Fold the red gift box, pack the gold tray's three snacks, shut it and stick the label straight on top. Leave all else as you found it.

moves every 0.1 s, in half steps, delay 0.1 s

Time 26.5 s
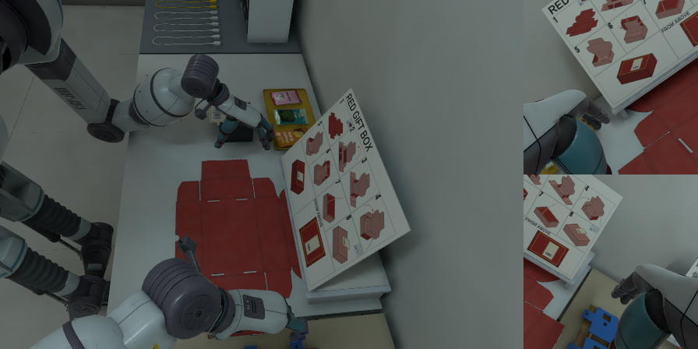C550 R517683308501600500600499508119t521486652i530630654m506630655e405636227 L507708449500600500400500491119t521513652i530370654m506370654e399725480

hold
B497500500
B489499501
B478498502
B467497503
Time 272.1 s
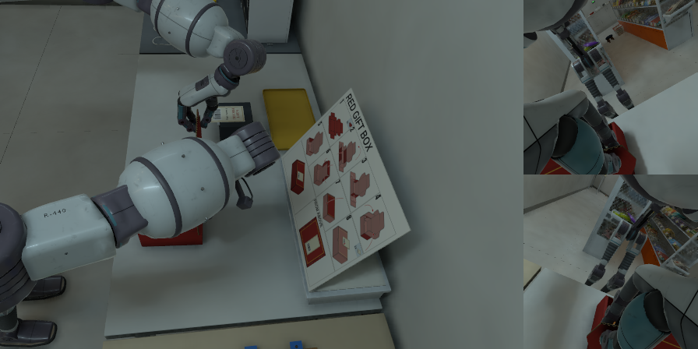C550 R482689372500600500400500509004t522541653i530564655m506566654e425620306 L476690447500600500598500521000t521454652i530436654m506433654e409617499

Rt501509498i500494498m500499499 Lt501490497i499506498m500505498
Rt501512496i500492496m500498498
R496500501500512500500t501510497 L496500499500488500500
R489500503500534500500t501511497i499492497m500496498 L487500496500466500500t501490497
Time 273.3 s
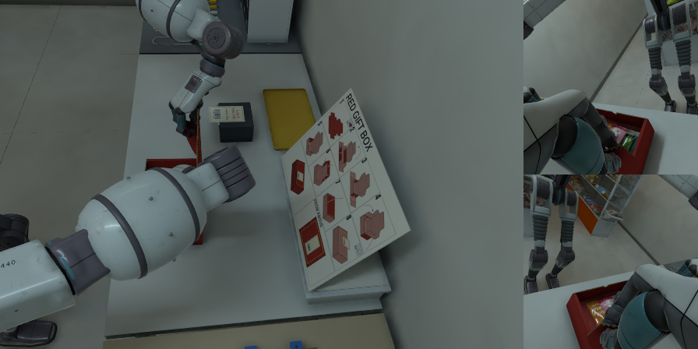C550 R475689376500600499437501578000t522543653i529560654m505566653e414621285 L469689442499600501550499587000t522455653i529437654m505434654e396617522

R490500516501552499500e471498455 L491500483497446500500e465494547
R492500514501552499500e471496458 L493500482497446500500e467492543
R495498517503552500500e471492461 L497500480499446499500e468488539
R495500517503550500500e475492465 L498502482499446499500e472484534
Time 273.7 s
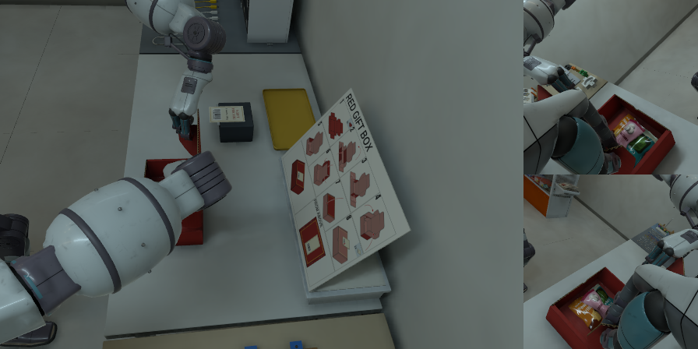C550 R473689379499600499473501596000t521543653i529560654m505566653e409619276 L468689438499600501511499599000t521455653i529437654m505435654e389615530

R497500517501550499500e477488469 L500502483499446499500e474478530
R499500518501552499500e478484473 L501500482499448499500e478472523
R487504510504540487500e471482464 L488506486500460486500e471466527
R463516501504518467500 L463518492502480466500e455468543
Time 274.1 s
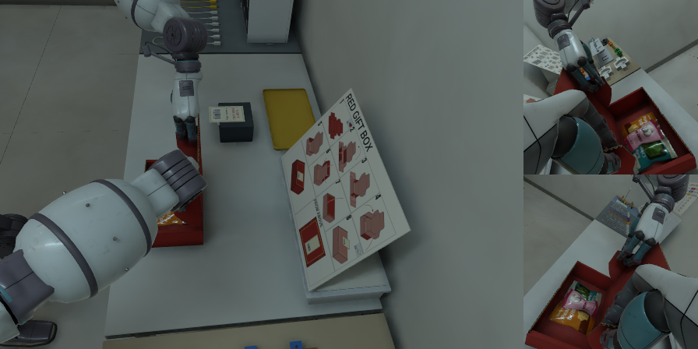C550 R472690383502600500508500600000t521543653i529560654m505565653e404615269 L468690435502600501474500596000t521455653i529437654m505435654e384608536

R449522495505504457500 L450524497502494458500e453466543
R455522495504500462500i500494498m501497499 L456524499501500462500e467466529
R467522496504500467500e465498467 L467526499502502469500e475484523
R474524498504498470500 L472528498502502472500e472524526
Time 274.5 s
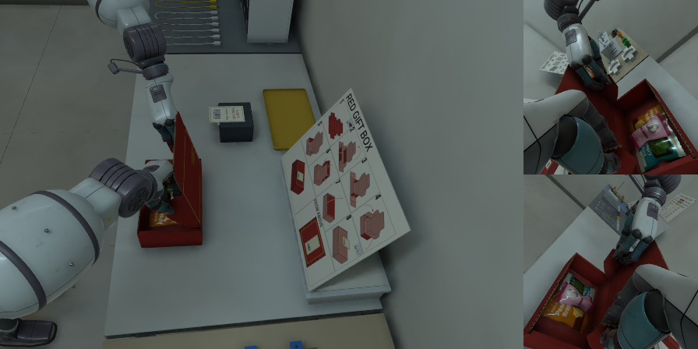C550 R464694382530595502510495599000t521543653i529560654m506566654e394615259 L459694434530595503472506596000t521455653i529437654m505434654e376602543

R474524498504498470500e464528471 L472528498504502470500e465566533
R470528499501498470500e461556471 L470532496504502470500e457598536
R469528498502500469500 L473532499502500469500
R474530498504500467500 L476534499502500466500
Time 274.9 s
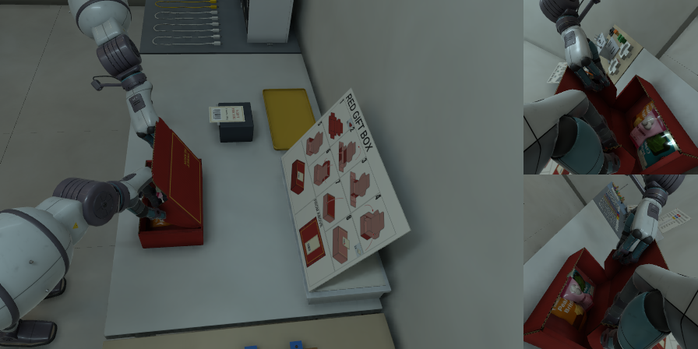C550 R459698382551586505507490599000t521543653i529561654m506565653e386624253 L454698433550586504475510596000t521455653i529437654m505434654e367619550

R474536498502500466500 L476540499504500465500
R477536498501500465500e457566481 L479540499504500465500
R480538498504500465500e460562487 L482542502504498465500e453590508
R483538497504500465500e462562491 L484542502504498465500e459578502
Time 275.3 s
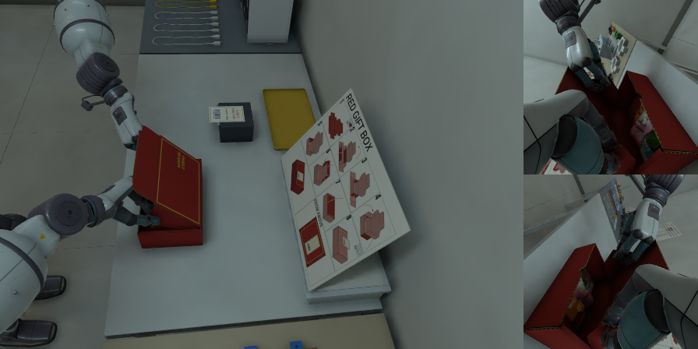C550 R454705381571571507504486599000t521543653i529561654m506565653e377637249 L449705432571571506478514596000t521455653i529437654m505434654e357639553

R483540497502500466500e462562494 L486544500504500465500e458576498
R486542497501500465500e463562498 L489546500504500465500e453584494
R490542499502500463500e466564503 L493546502504498465500
R490544499504500465500e465566505 L493546502502498466500
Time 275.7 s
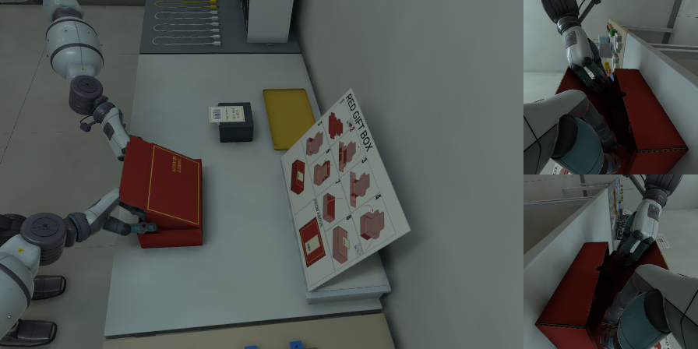C550 R452713381586550508500484599000t522543653i529561654m506564653e370650249 L447713432586550507482517597000t521455652i529437654m505435654e348656552

R494530500501500476500e473548505 L496534501502498477500
R499514499e487522504
Re497508503
R503508500500502500500t505512497m500499500 L503508503501500499500
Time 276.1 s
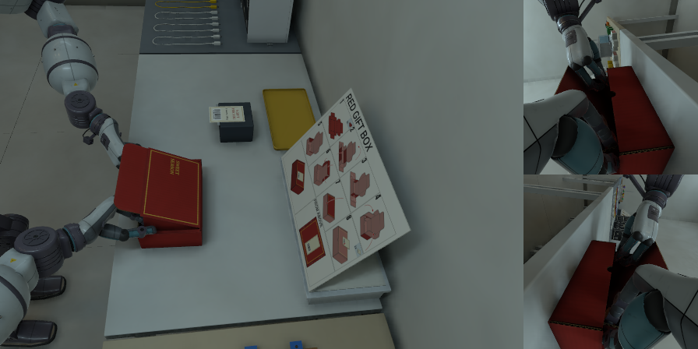C550 R451715381591541509498483598000t519544652i529561654m506564653e366655249 L446715432591541508483518597000t519454652i529436654m505434654e343663551

Lt504488497m501503499
R503506500
Rt506510497i500494497 Lt504490497i500504498m500502499
R506496497494498509500t502504499i500497499 L506496506504500510500t501496499i500502500m500501500e513480504
R510482496486494520500t500499500i499500500m500501500 L509484508510504521500t500501500i500501500m499500500e531448511
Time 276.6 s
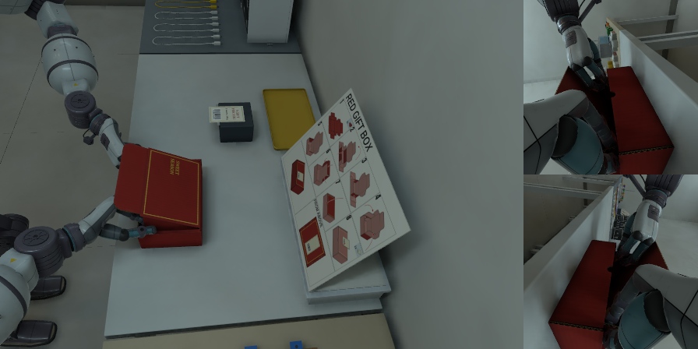C550 R451715381591540509498483598000t518544653i530561654m506565654e366656249 L446715432591541508484518597000t519454653i529436654m506434654e343664551

R513470496488496527500i499500500e535434495 L514472508509504528500i500500499e544424512
R516464498492498531500t499500500i500501500m500502500e532440498 L516466507503502531500t500500499i500499499m500499499
R516466498496500533500t500500499i501502500e533444501 L517466505499500533500t501500500i500498500m500498500
R517466500498500531500t500499499i500503500m500503500e534442505 L517468505499500533500t501501500i500497501m500497500
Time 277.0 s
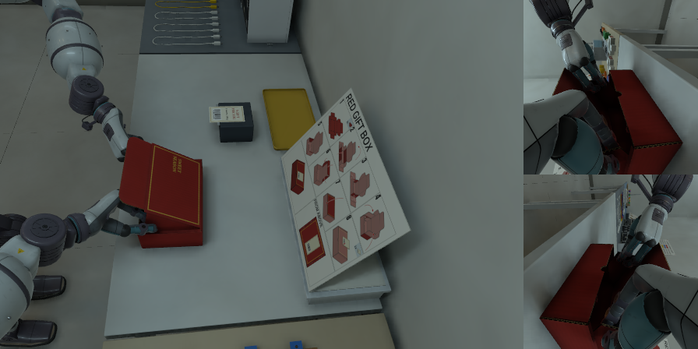C550 R452709381581558508497490599003t518541653i529562654m506566654e374641248 L447710433581558507484511598002t518457653i529436653m505433654e353646553

R516474501498500526500t501495499i500508500m500507500 L514474505500500525500t501505500i500492501m500492500
R510482501497502517500t502491500i500517501m500512500 L511482505500498517500t502510500i500487501m500488501
R486472497496500510500t503487501i500517501m500513501 L487474502502500510500t503514500i500485501m500487501
R457444492496496504500t502491501i500514500m500511501 L459444499504504504500t502509500i501488500m500490500
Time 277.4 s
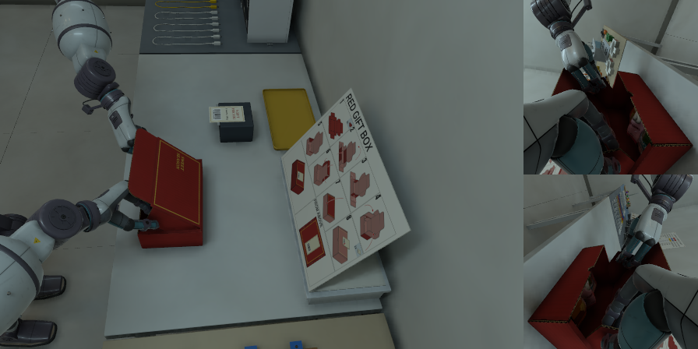C550 R454705381571570507499492600021t519534652i529574655m506575654e378632249 L449705433571571506482509598020t520464653i529425654m505423654e358634554

R460424492496496510500t501497501 L459424502504502510500t501503500e490442516
R483420495496498518500t501502500e501448493 L482420502502500518500t500498500e502442507
R504430493496500524500 L503430508500502525500e507444501
R512462476493498530500t500503500 L509462528501504531500
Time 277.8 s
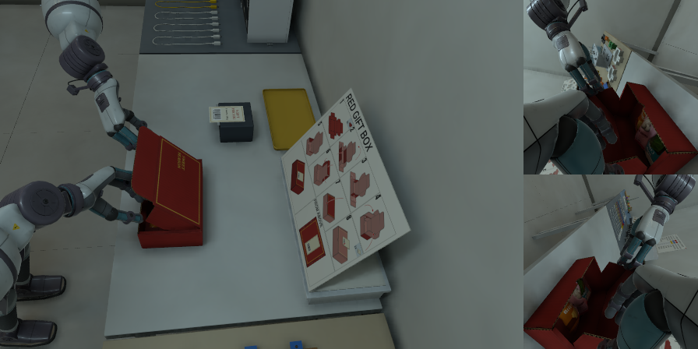C550 R447690379566575506497494600035t521528653i529584654m506584655e376624246 L442691433566575506484506598034t521470653i530416654m505416654e357625556

R516480460493496533500 L508480544499506533500
R512486450496494533500 L504486551499504533500
R510486446495494534500 L502486552501504534500m501500500
R510488446494494535500e500494500 L502488555502506535500m501500501e492484503
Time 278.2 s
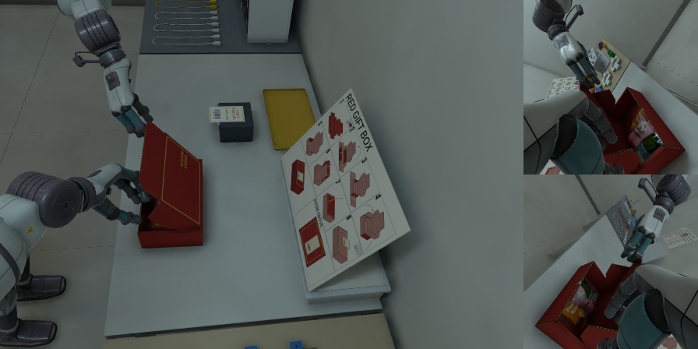C550 R448685370545589505494497600033t521531653i529584654m506584655e375613245 L442685442545589503487503599033t521469653i530416654m505416654e355608558

R513490449494494535500 L505488555501506537500e493512504
R511494466495496526500 L505494538499504527500e499516501
L505498515500502511500
R503498497
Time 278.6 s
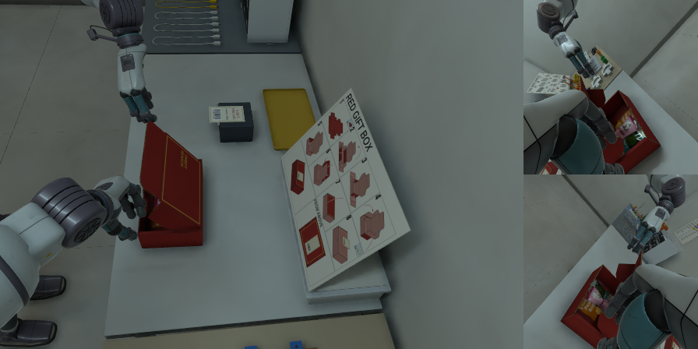C550 R449683362526597503491500600033t521531653i529584654m506584655e375613245 L441683451526597502490501600033t521469653i530416654m506416655e354610559

hold
hold
hold
L500502503
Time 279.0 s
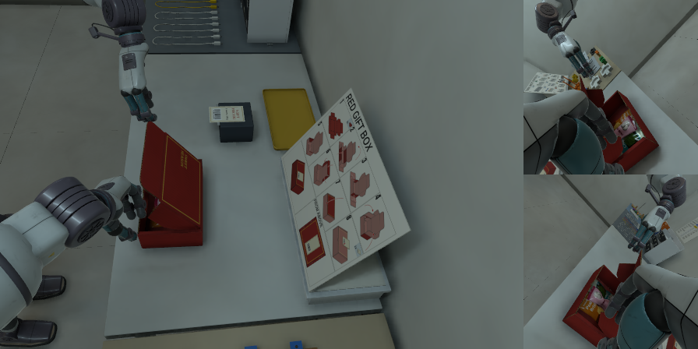C550 R449683361526597502491500600033t521531653i529584654m506584655e375613245 L441683451526597502490500600033t521469653i530416654m506416655e354610558

L500502503
hold
hold
R524496495499516516500t500499500i500501500m500502500 L490474485500524497500
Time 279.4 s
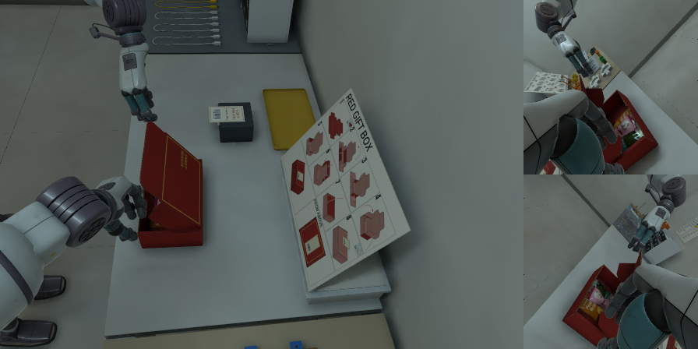C550 R449683361526597502491500600033t521531653i529584654m506584655e376613245 L441683452526597502490500600033t521469653i530416654m506416655e354610558

R551494491496534533500t500496500i500505500m500505500 L481450471499546496500
R563494489496542538500t500493500i500508500m500508500 L482440466497554494500
R563496489495542537500t500490500i500510500m500510500 L484444465500554494500e531492482
R561492489495542537500t500490500i500509500m500509500 L485446461504554493500e542482474
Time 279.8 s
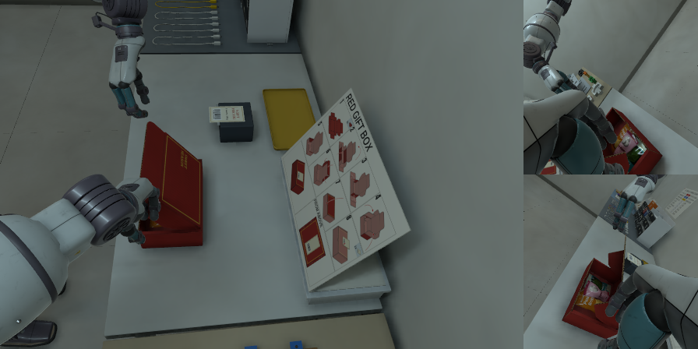C550 R459682359503600497515503599044t521526653i529590654m506590655e385611252 L438673445529595493522501597033t521469653i530416654m506416655e358610556

R558492486495542537500 L485450455508554489500e550478468
R558498489495542534500 L488462452515550484500e557474461
R556504493495542534500 L493474449522544480500e563468452
R554500505493542533500 L501480448528538477500e564460448
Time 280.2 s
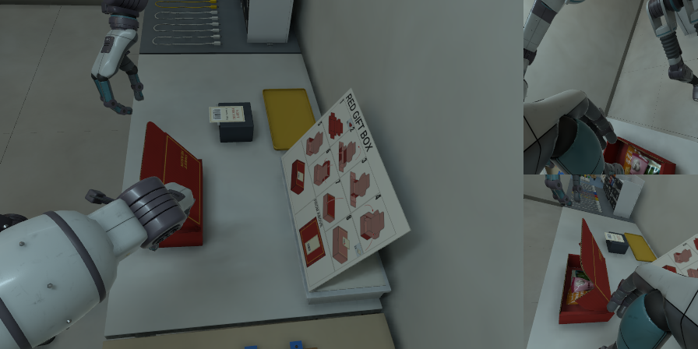C550 R470681357473596497543515589059t521518653i529597654m506597655e395609260 L435664436535593489557488581033t521469653i530416654m506416655e370604548

R548512516493542533500e548490549 L502496446533534474500e567454439
R543522528492544531500e549494553 L503504448535530470500e565452435
R543522536491544530500e548494554 L506502448535528467500e560448430
R536532546489544528500e548502557 L503506448535526470500e558452425
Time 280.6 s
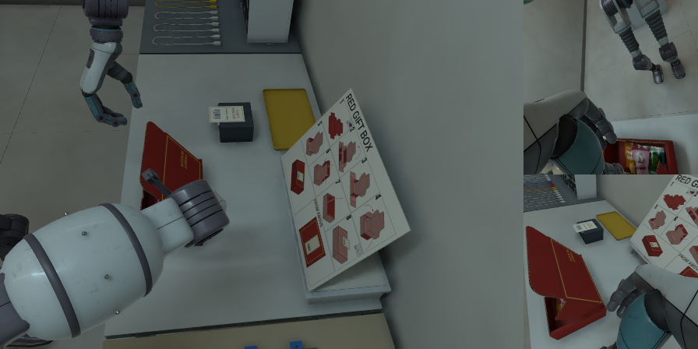C550 R480683362449586505563533570059t521518653i529597654m506598655e406608272 L437662424553585500569457558033t521469653i530416654m506416655e384594535

R535532553489546528500e545502560 L505504449536526468500e558450420
R532536556489546528500e543504561 L506506450536526468500e552454414
R531538557488546527500e541506564 L505508449535528470500e551456410
R529536559488546527500e539508566 L505508449533528468500
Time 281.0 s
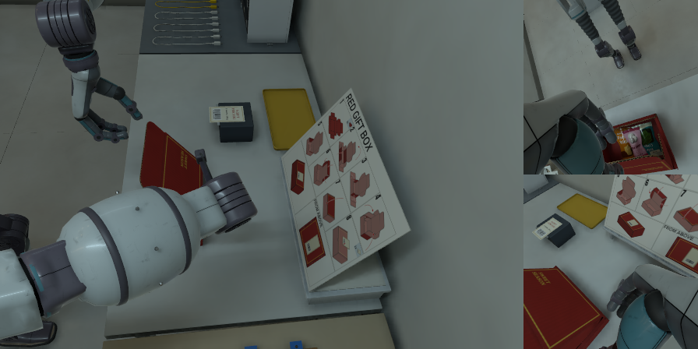C550 R487690374435573519573554542059t521518653i529597654m506598655e416610286 L439663414572568508564429529033t521469653i530416654m506416655e396584516

R527538562488544527500e537512569 L505508455532524470500
R518544570489540528500e537518574 L502506472521514481500
R510546579491534527500e535520579 L501500490507506493500
R494550586491522524500e530526579
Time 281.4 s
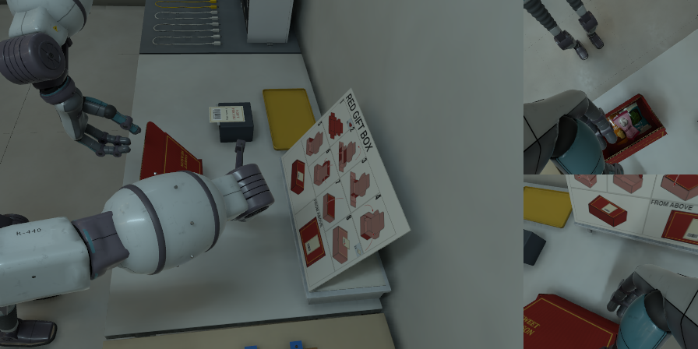C550 R491698389428560536567573514059t521518653i529597654m506598655e424614303 L441664405584553509553415505032t521469653i530416654m506416655e402579503

R483544592493512521500e524532576
R473544591498506520500e521536573
R470544580497502517500e517536569
R482526547499500510500e509522542
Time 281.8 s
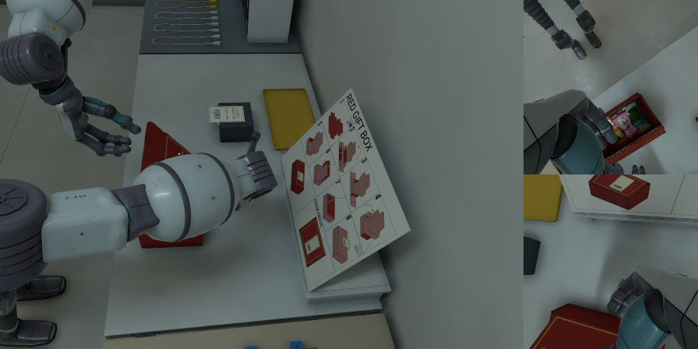C550 R487708409422548540555584505059t521518653i529597654m506598655e429622320 L440664406584553508553415505032t521469653i530416654m506416655e402579503

R496506516
hold
hold
hold
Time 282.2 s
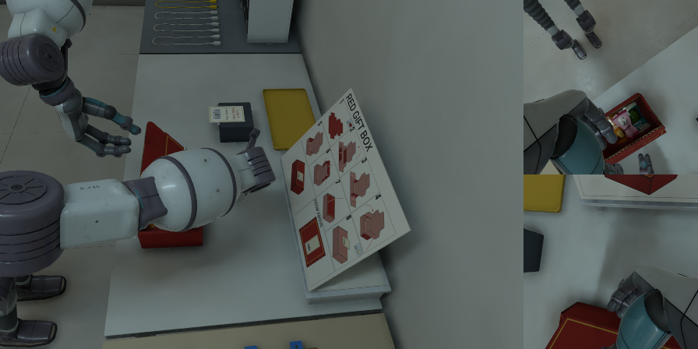C550 R485709413421546540552585505059t521518653i529597654m506598655e429622322 L440664406584553508553415505032t521469653i530416654m506416655e402579503

hold
R494504500 L521532501501498496500
R487506499 L538560498501498493500
R484508496 L537556497
